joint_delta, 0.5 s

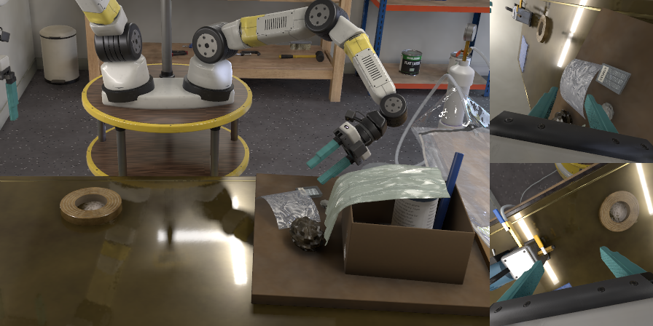R joints 18 26 -13 79 -2 70 -14, 577 -447 287, 0 0 -100, 27 96 0, 110. L joints 54 57 26 68 22 76 -32, 633 379 127, 20 -79 -58, -14 56 -81, 55. Camera 2130 -45 949, -88 13 -46, 13 99 4

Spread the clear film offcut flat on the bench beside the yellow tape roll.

R501500500500500500499500 L498542502461507514495500
